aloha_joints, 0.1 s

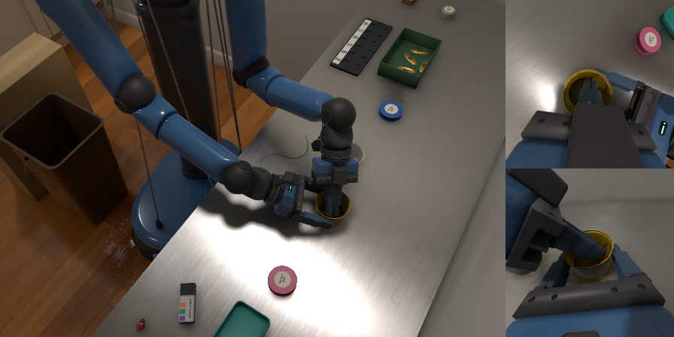R joints -50 28 55 59 -31 113, 453 381 28, 19 91 -37, 98 -20 1, 76. L joints 37 -5 118 24 -84 -26, 463 388 35, 60 -6 -80, 7 -99 12, 1. Torso joints 685. Camera 984 218 968, -57 -1 -82, 4 100 -3
[0.639, -0.091, 2.061, 0.417, -1.470, -0.460, 0.01, -0.873, 0.492, 0.953, 1.030, -0.535, 1.980, 0.81, 0.685]

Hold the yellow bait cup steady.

[0.639, -0.090, 2.061, 0.417, -1.471, -0.460, 0.13, -0.873, 0.493, 0.951, 1.030, -0.535, 1.980, 0.78, 0.685]
